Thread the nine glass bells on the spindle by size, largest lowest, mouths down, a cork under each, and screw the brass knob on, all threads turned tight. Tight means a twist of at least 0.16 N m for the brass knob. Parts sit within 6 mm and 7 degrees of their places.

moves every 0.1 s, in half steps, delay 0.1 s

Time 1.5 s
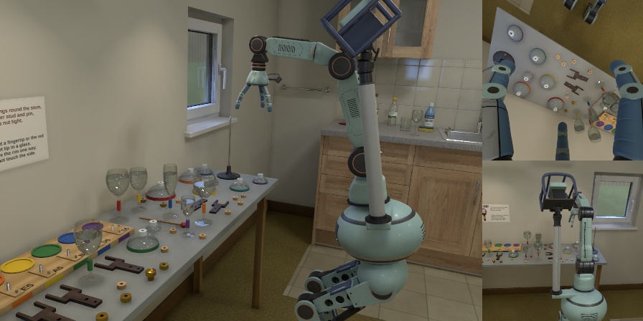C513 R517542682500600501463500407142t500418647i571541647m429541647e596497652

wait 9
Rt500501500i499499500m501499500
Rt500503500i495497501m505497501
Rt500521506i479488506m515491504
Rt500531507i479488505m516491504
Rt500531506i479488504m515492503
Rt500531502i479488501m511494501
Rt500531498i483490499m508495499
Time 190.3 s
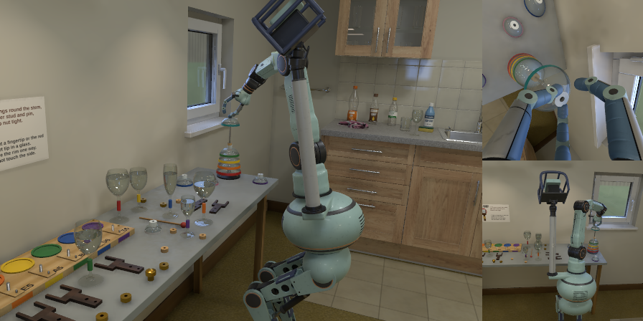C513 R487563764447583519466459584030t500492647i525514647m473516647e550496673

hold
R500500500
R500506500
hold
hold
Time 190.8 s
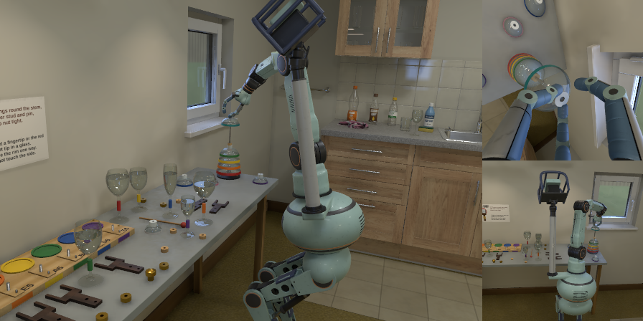C513 R487563764447583519466459584029t500492647i525514647m473516647e550496673

Rt500501499m501498499
Rm501498498
Rt500501498
Rt500502498m503496498
Rt500503498m505495498
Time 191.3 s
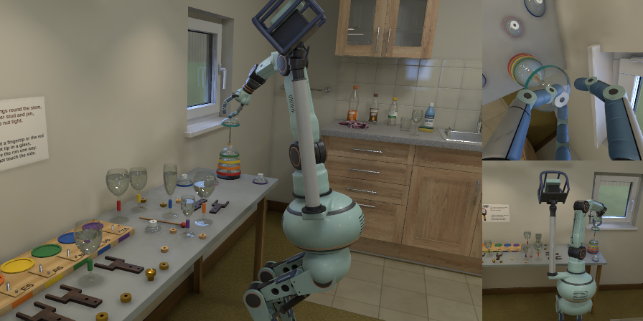C513 R487563764447583519466459585031t500491646i525514647m472516646e550496673

Rm507495498
R501498499
R500496497
R500494497
Rt500501501m503499500
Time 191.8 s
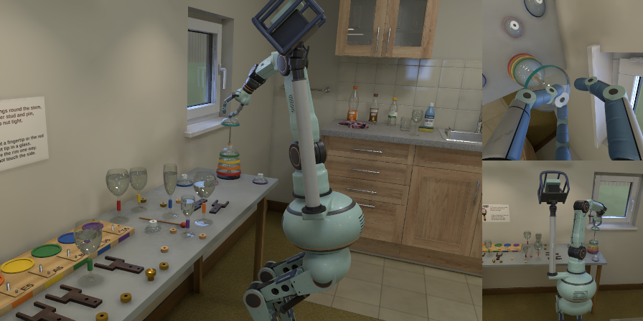C513 R487563764447583519466459585030t500492646i525514647m472516646e550496673

Rm504498500
R501504499t500503501m506498501
R501506499m506497500
Rt500504499m507496499
R500500500t500503498m507493497
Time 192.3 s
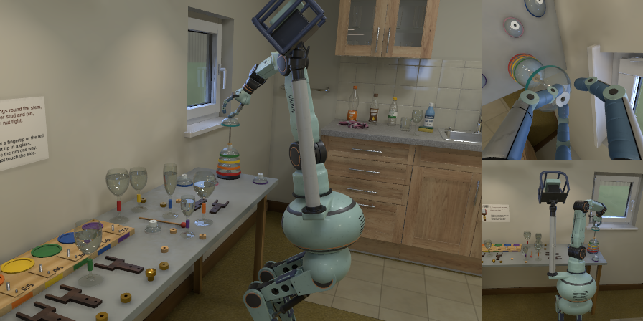C513 R487563764447583519466459584030t500493648i525514647m473518648e550496672

hold
hold
hold
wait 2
R499498499
R499496499
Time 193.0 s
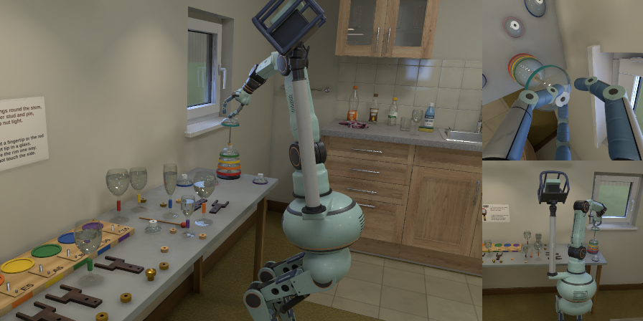C513 R487563764447583519466459584029t500492647i525514647m473517648e550496672

R500496500
R501496499
hold
R500504500
R500508500
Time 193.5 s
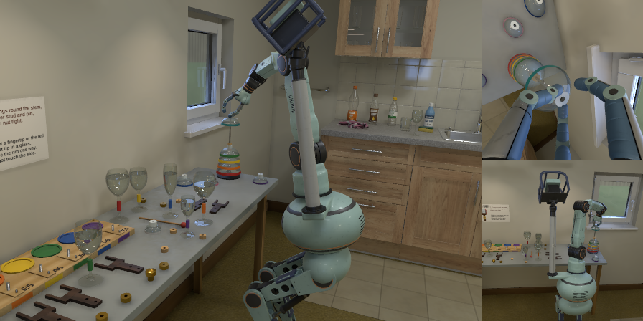C513 R487562764447583519466459584029t500492647i525514647m473516648e550496672

hold
R500498500t500499499m501498499
Rm501497498
Rt500499498m501496498
Rt500501498m503496498
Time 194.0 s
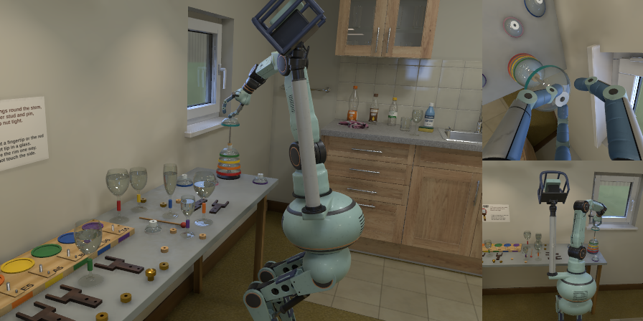C513 R487563764447583519466459584031t500491647i525514647m472516647e550496673

Rt500502498m505496498
Rt500504499m507496498
hold
R500496497
Rt500501501m502500500
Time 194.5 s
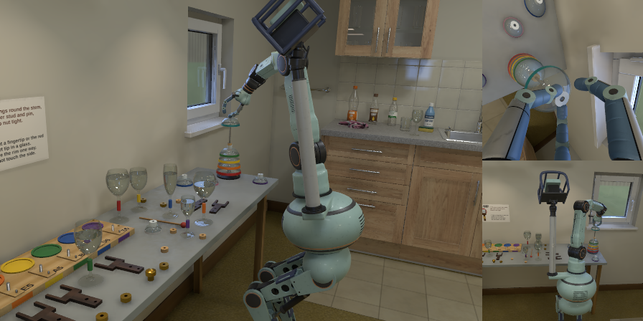C513 R487563764447583519466459585030t500491646i525514647m472515646e550496673

R500496500t500501501m503500500
R500500500t500501501m505500500
R500504500t500503500m507499500
R500506500t500504499m508498499
Rt500504497m508496498
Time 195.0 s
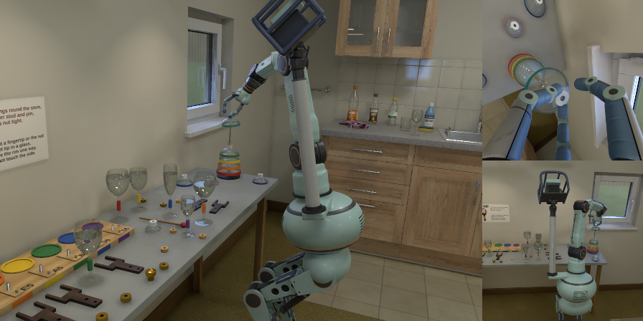C513 R487563764447583519466459585030t500491648i525514647m473517647e550496672

hold
hold
hold
R500526500
R500556500
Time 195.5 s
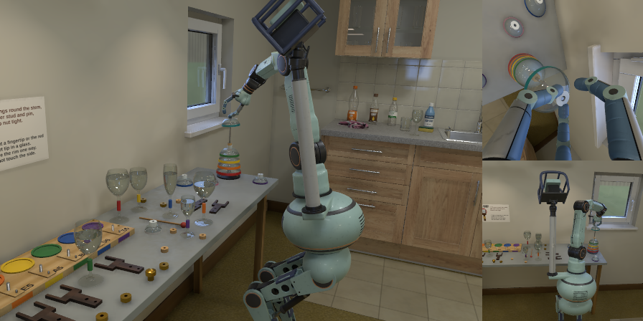C513 R487563764447583519466459585029t500492646i525514647m474517648e550496673

R500574500
R500578500
R500582500t500499500m500497498
R500578500m499496498
R500564500t500500501m499495498
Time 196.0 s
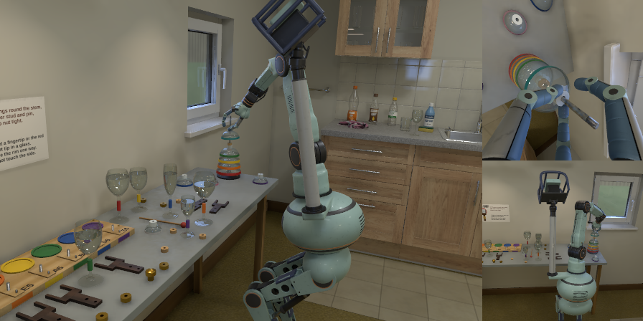C513 R487582764447583519466459584030t500492647i525514647m473517647e548497677

R500546500m501494498
R500530500t500503499m504495498
R500520500t500505498m507498499
R501510499
hold
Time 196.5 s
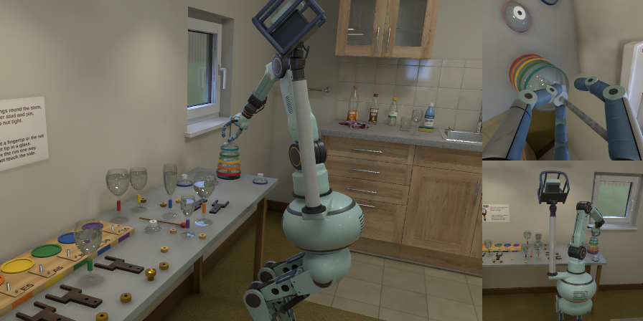C513 R487594765447583519466459584030t500491647i525514647m471513646e546499682

R500498500
Rt500500499m504500500
Rm506501499
Rt500499498m508500499
Rt500501498m494504500
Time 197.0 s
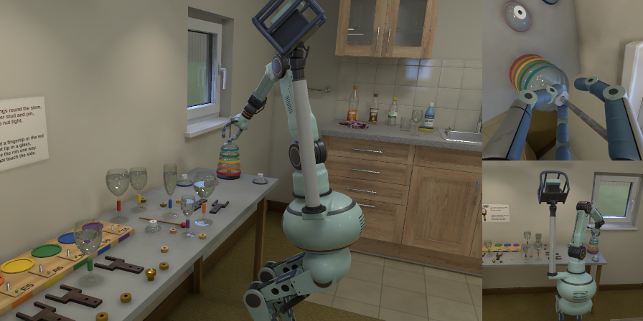C513 R487594764447583519466459584030t500491647i525514647m472516647e546499682

Rm492502500
Rt500503499m491499500
Rt500502501m492501500
Rt500500501m495502499
Rt500499502m498503500
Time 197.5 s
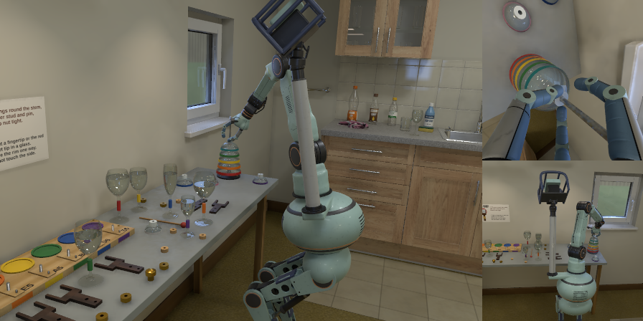C513 R487594764447583519466459584034t500493645i525514647m465518647e546499682

hold
Rt500498502
Rt500499500
Rt500500499
Rt500501499
hold
Rm500501500
R508492491
R524478476
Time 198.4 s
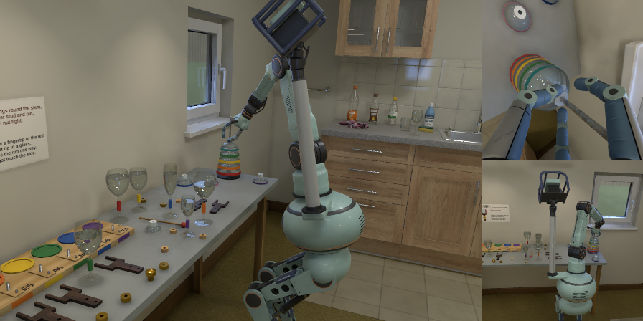C513 R487594764447583519466459584037t500492647i525514647m463521647e546499682

R535466456
R539462438499500496500
R528468424496498490500
R507482411493494484500
R491492401491492480500
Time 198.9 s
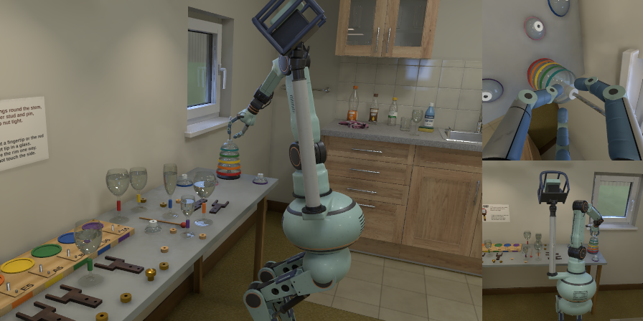C513 R495586751449584518464461585037t500492647i525514647m463522647e552495667

R484496397493494479500
R481498397493496479500
R480500395491496480500
R480500398493496482500
R480500395493496482500
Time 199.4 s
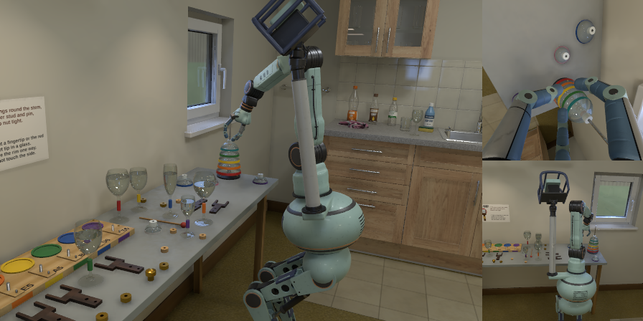C513 R492586724465593511454473585037t500492647i525514647m463522647e562493654

R480500395493498484500
R478500397494500486500
R478500397494502486500
R477498398493502487500
R476500397493502487500
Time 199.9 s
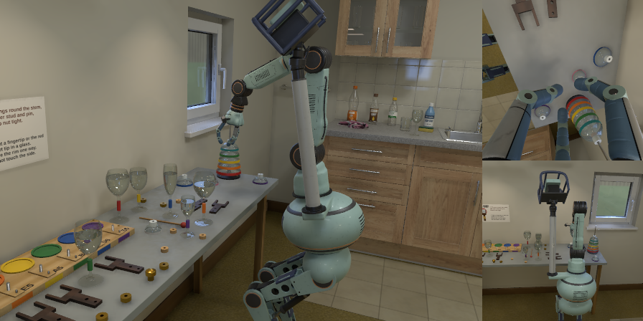C513 R487586696479598507451484585037t500492647i525514647m463522647e572492656

R476500397494504489500
R474500395494506492500
R476500397494506492500
R476502397494506492500
R473502397496508493500
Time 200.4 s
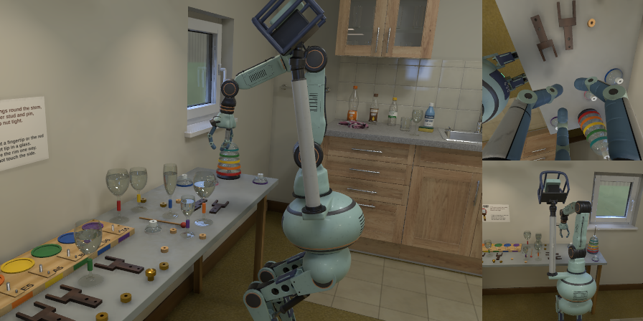C513 R481585668489599504453491588037t500492647i525514647m463522647e569493664

R474502395494510494500
R474500395496510496500
R474500398497510497500
R473500397497512497500
R471500398496514499500
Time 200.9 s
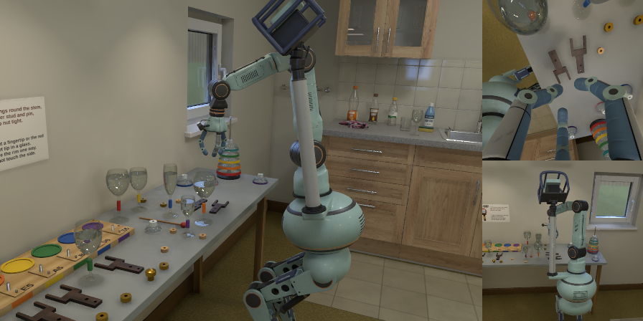C513 R474585641494600503461494592037t500492647i525514647m463522647e555494665

R473502400497514500500
R473502400499514501500
R471500398499516501500
R470500400500518503500
R470502400500518503500
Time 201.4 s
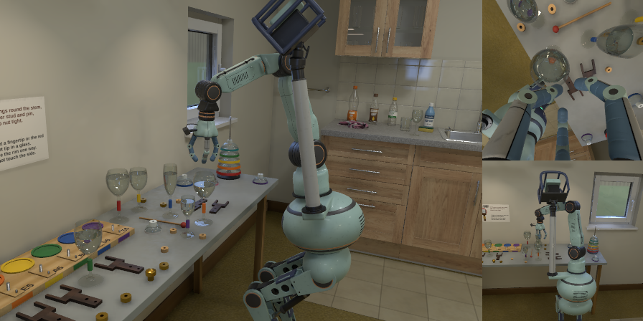C513 R466585613494600503474495596037t500492647i525514647m463522647e540498656

R471504401500516503500
R471510401500514503500
R470518403501510501500
R469524404501506501500
R469534407
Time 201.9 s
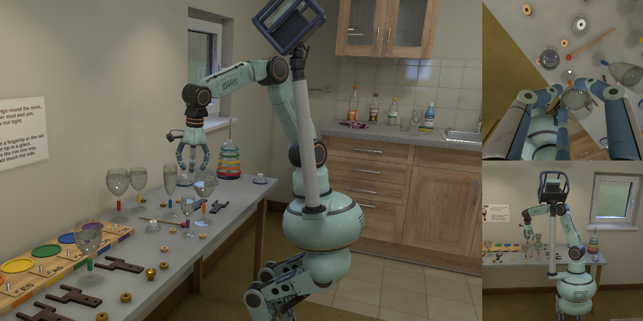C513 R458587587493600506488493599037t500492647i525514647m463522647e526506639

R470544411497498500500
R471552415497492500500
R470562419496488499500
R473572428496482496500
R473580436496478496500
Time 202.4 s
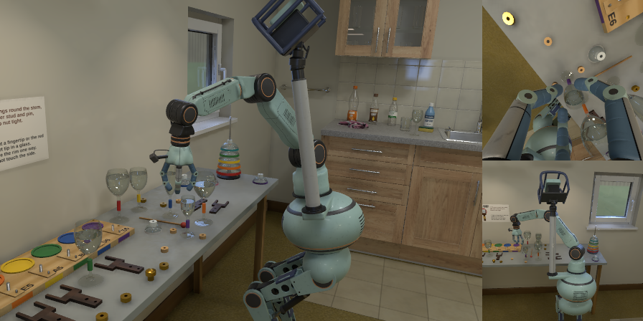C513 R450600563494600505484494599037t500492647i525514647m463522647e514522620

R474584444496474496500
R476588451494470494500
R479584462494472494500
R484568473496476496500
R491544483497484497500
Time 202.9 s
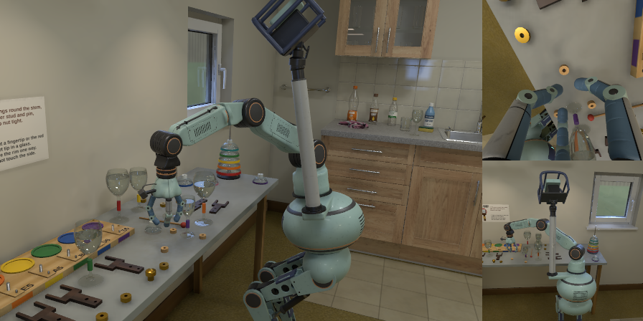C513 R444622548499600501461498592037t500492647i525514647m463522647e505542607

hold
R500502500
hold
R500500500
R494514500
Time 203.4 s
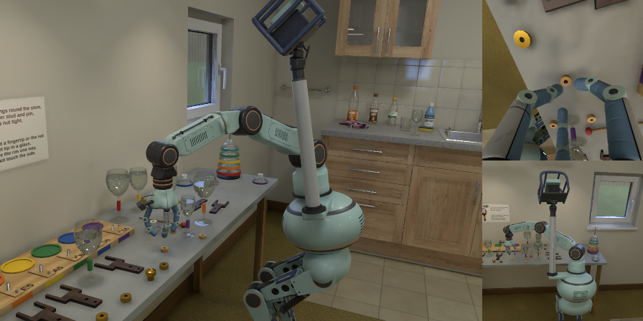C513 R443628546500600500455500589037t500492647i525514647m463522647e503547605

R490536501
R487552504
R490554504
R494544503
R499532501
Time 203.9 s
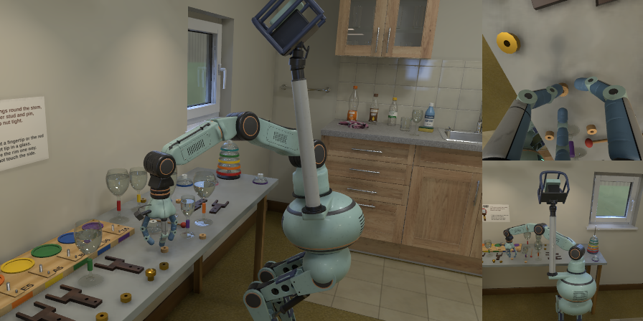C513 R440637546500600500455500589037t500492647i525514647m463522647e501553604

R500520500
hold
R500502500
hold
hold
Rm503498500
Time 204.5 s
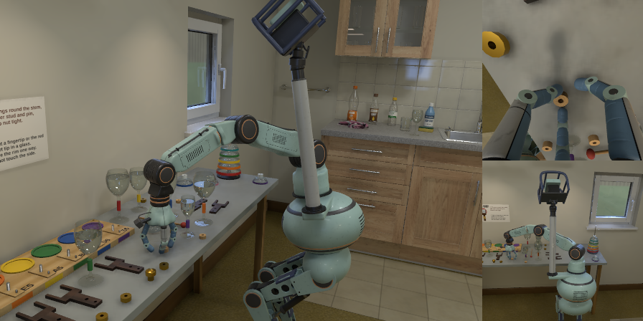C513 R440642547500600500455500589037t500492647i525514647m463522647e500555604

Rm506496500
hold
Rm506497500
Rm506497500
Rm506497500
Rm505497499
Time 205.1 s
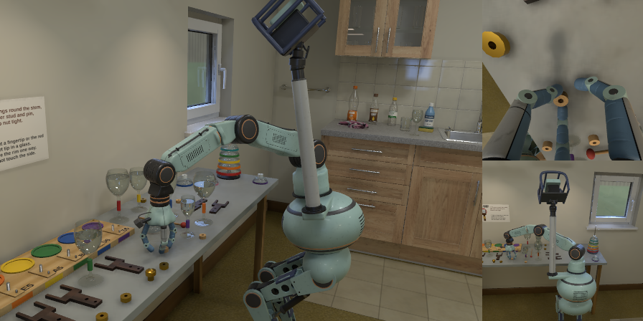C513 R440642547500600500455500589032t500492647i525514647m470517647e500555604

Rm505497499
Rm507496498
Rt500501499m507495498
Rt500502499m507495498
Rt500504498m507495498
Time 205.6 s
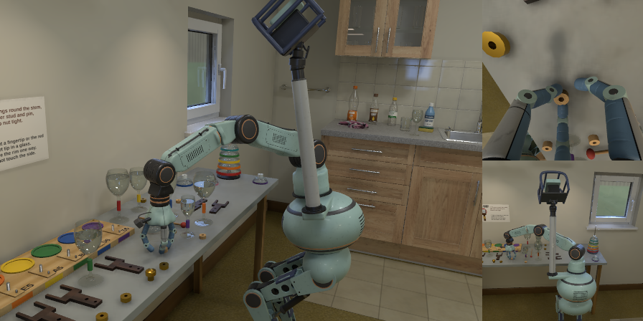C513 R440642547500600500455500589029t500491647i525514647m474515647e500555604

R500496500m507495498
R500474500500498500500t500505498m507494497
R499448504
R497428517500492500500
R494420531500484500500
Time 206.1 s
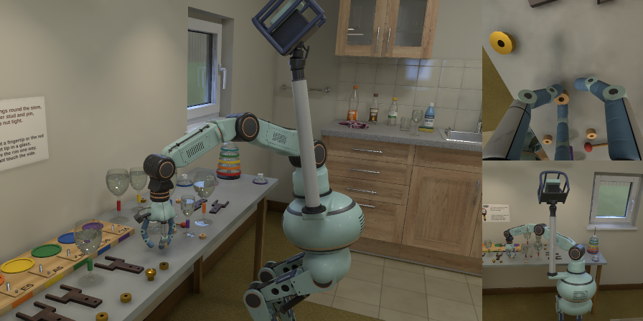C513 R440636547500600500454500589028t500492647i525514647m475515647e501552605

R492418551500474500500
R490422566500470500500
R492424576500470500500
R496428578500472500500
R502430581501476499500
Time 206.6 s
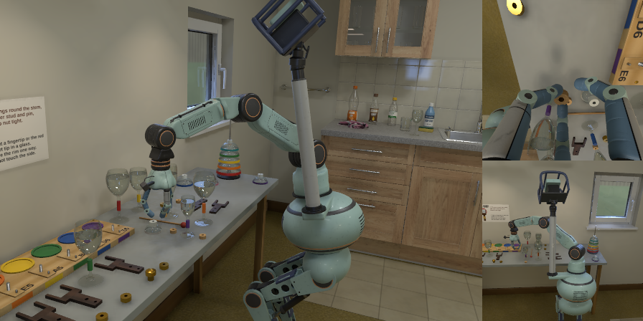C513 R438615561499600499435500576028t500492647i525514647m474515647e504535616

R507434583501482499500
R510436586500486500500
R514440588500488500500
R521444589
R524448589501498499500
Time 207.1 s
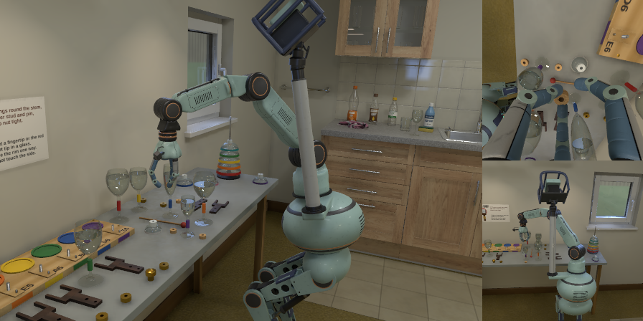C513 R440597584499600499423500564028t500492647i525514647m474515647e511518633

R527452592
R529454593500502497500
R530456592500506497500
R531460593501506499500
R530460595500506500500
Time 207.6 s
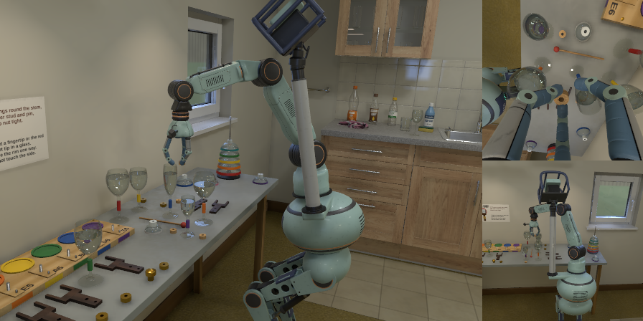C513 R448584609500600498424501564028t500492647i525514647m474514647e524505649

R529460596500506500500
R529464596
R530466597501504499500
R529466599501506499500
R529466599501508499500
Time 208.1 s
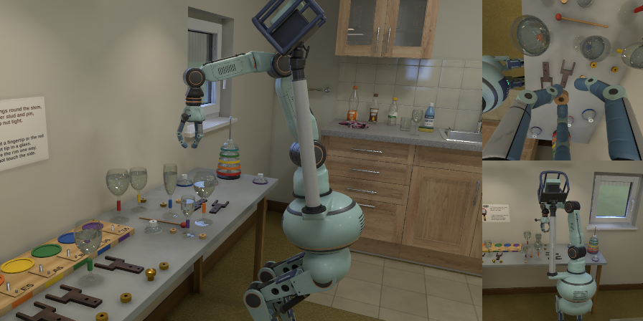C513 R456574635500600498427501568028t500492647i525514647m474514647e539498660

R527470597501508499500
R527472600503506500500
R526474602501506501500
R526474602500506500500
R524476603501508499500
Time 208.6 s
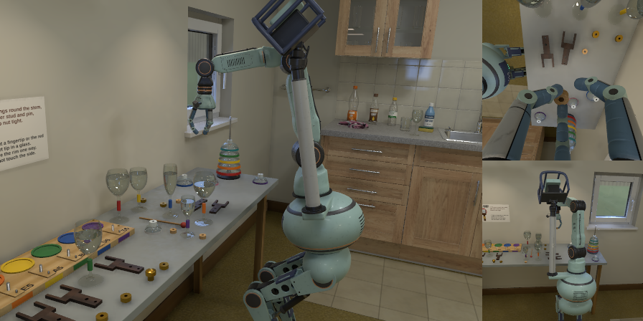C513 R464566662499600498431501572028t500492647i525514647m474514647e551495665

R523480602501508499500
R524480603501508499500
R524480606503508500500
R523484605503508500500
R522486606501508499500
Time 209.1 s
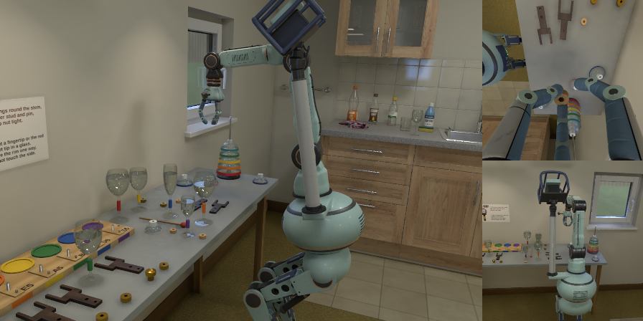C513 R471560690499600497436502577028t500492647i525514647m474514647e554494665

R520488605500508500500
R522490606500508500500
R522492606503508500500
R520492607503508500500
R519494609501508499500
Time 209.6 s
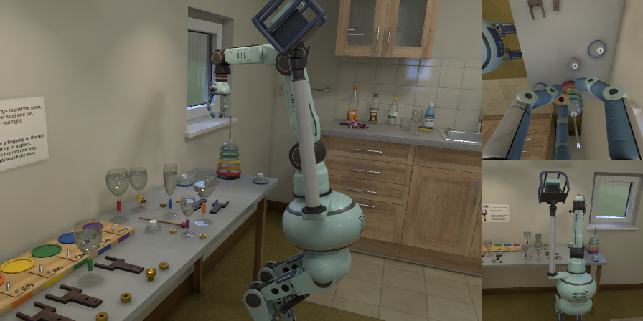C513 R477557718499600497442502582028t500492647i525514647m474514647e548496669

R520498607501510499500
R520500607501510499500
R520498607503508500500
R517502607501508501500
R517506602500510500500
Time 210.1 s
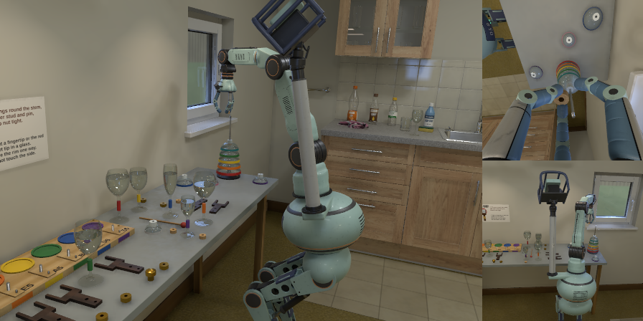C513 R483555747499600497449502586028t500492647i525514647m474514647e539501683

R514518579501508499500
R509528551
R503520523503502500500
R500508506
hold
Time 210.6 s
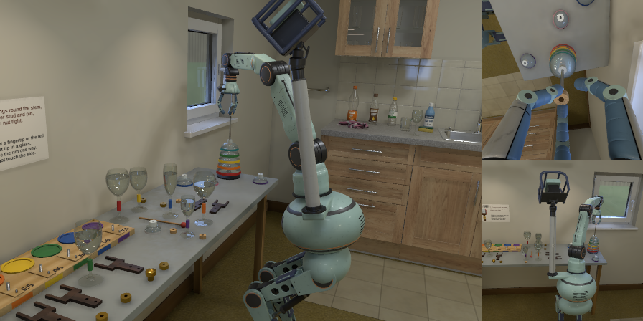C513 R486560766499600497454502589028t500492647i525514647m474514647e535508696

R500500500500500500500
R500500500
hold
R500504497501500499500
R499508499
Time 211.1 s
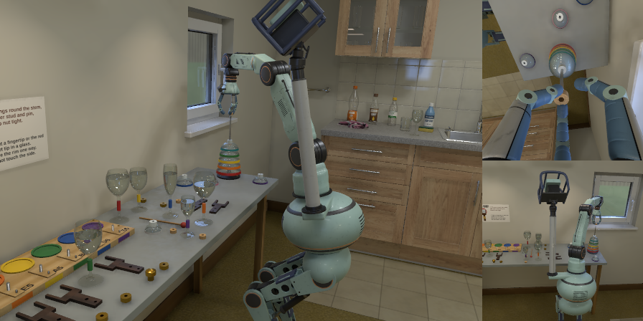C513 R486560765499600498454502589028t500492647i525514647m474514647e535508696

R500508500503500500500
R500510500
R500510500
R500512500
R500512500
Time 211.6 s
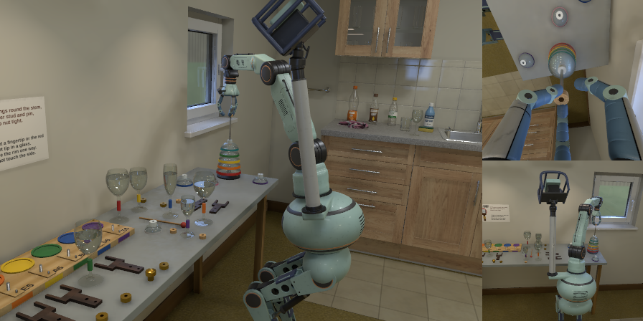C513 R486562765499600499454500589028t500492647i525514647m474514647e535507694

R500510500
R500510500
R500508500
hold
hold
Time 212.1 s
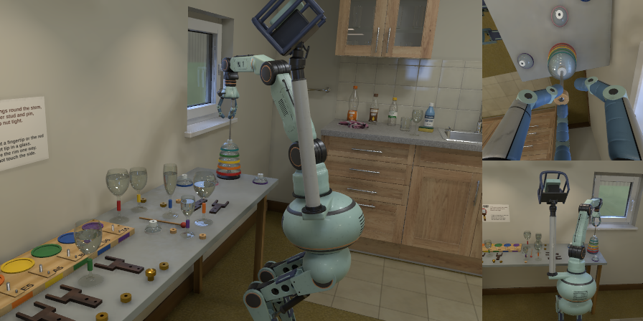C513 R486565765499600499454500589028t500492647i525514647m474514647e535507694

R503506500503500508500
R503514500506500517500
R506518497510500524500
R506524497511500531500
R506526497514500534500
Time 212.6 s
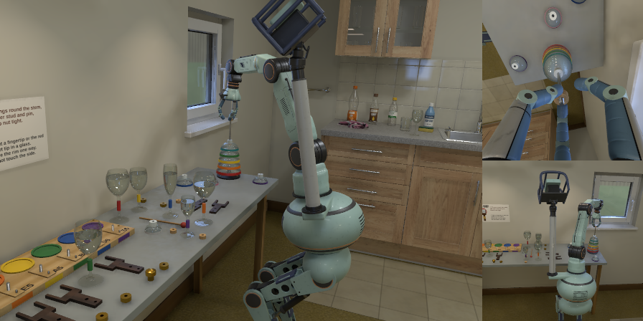C513 R486568765489599503455492589028t500492647i525514647m474514647e539504690

R506526497513500532500
R506526497513500532500
R506526497513500532500
R506530497511500531500
R504536499510502527500
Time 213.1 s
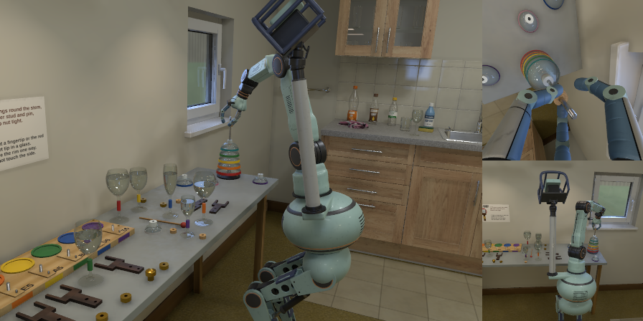C513 R487575765459590514460468586028t500492647i525514647m475514647e547498679

R503552500507502516500
R503562500503500506500
R500554500
R500538500
R501526499
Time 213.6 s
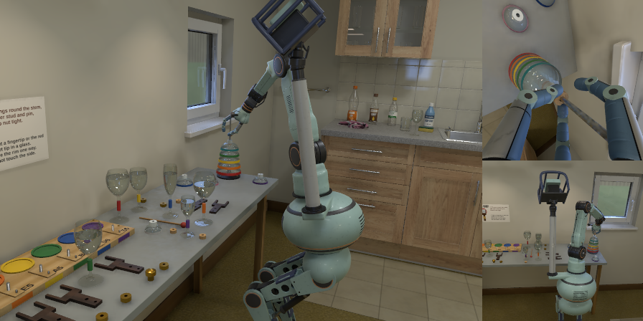C513 R487588765448583519466459584028t500492647i525514647m475515647e547498680

R500516500
R500508500
hold
hold
hold
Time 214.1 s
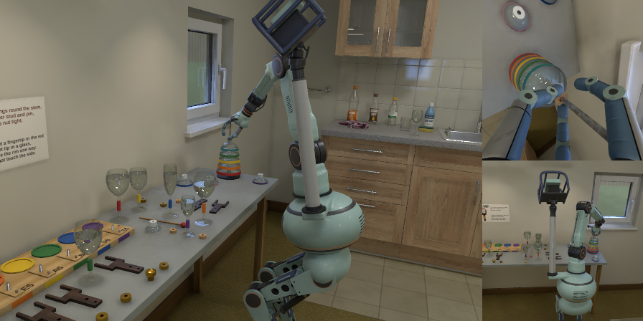C513 R487592765448583519466459584028t500492647i525514647m475515647e546499681

Rt500499500m495503500
hold
Rm495503500
Rt500501500m494503500
Rt500502500m494503500
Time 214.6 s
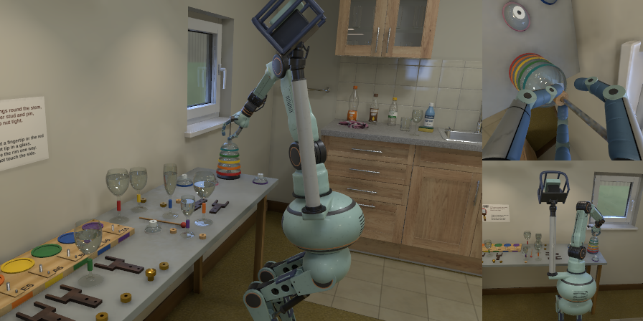C513 R487592765448583519465459584032t500491647i525514647m471517647e546499681

Rt500503500m494503500
hold
Rt500502499
hold
Rt500501498
